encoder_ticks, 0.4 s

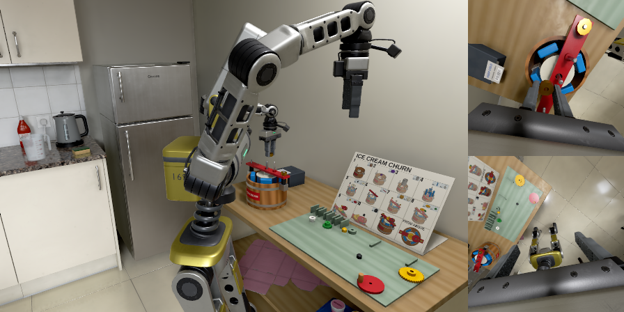R joints 158 11 -130 66 -25 106 -141, 391 -101 575, 0 0 -100, 0 -100 0, 110. L joints 67 130 -78 108 -78 80 -57, 148 585 241, 1 0 -100, -58 -81 0, 27. Torso joints 467. Base. Camera 256 -942 712, -18 94 -30, 98 18 -2
3840,2176,568,2798,1763,3251,444,110,2815,3528,1164,3276,1166,2963,1399,27,467,0,0,2048

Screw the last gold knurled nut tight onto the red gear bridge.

3840,2176,568,2797,1762,3251,444,110,2851,3619,1069,3204,1164,2939,1350,21,467,0,0,2048
